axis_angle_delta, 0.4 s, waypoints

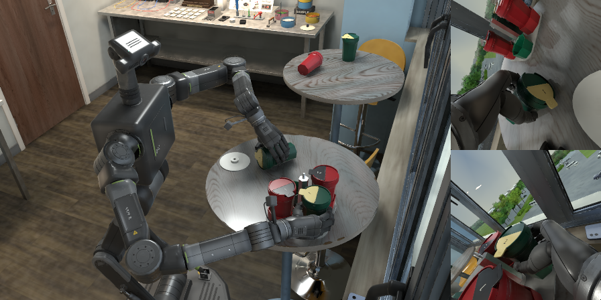R 608 -184 1131, 20 94 -26, 98 -21 2, 64, tips 16 7 125, 21 87 125, 4 86 125, -13 84 122, -27 83 110. L 448 121 1085, 26 21 -94, -63 78 0, 64, tips 16 -8 124, 21 -88 125, 4 -87 125, -13 -86 122, -27 -84 109. Base. Camera 591 -1115 2014, -21 78 -59, 98 21 -6

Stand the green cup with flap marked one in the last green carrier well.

right position: 0.0 0.0 0.0; gripper: 6.7; thumb: 0.0 -0.2 0.0; index: 0.0 0.2 0.0; middle: 0.0 0.2 0.0; ring: 0.0 0.1 0.0; little: 0.0 0.2 0.0
left position: 0.3 -0.7 1.8; rotation: -0.82 0.11 0.57 4.9; gripper: 5.0; thumb: 0.1 -2.6 -0.4; index: -0.1 1.6 -0.1; middle: 0.0 0.9 -0.1; ring: 0.0 0.3 0.0; little: 0.0 0.1 0.0
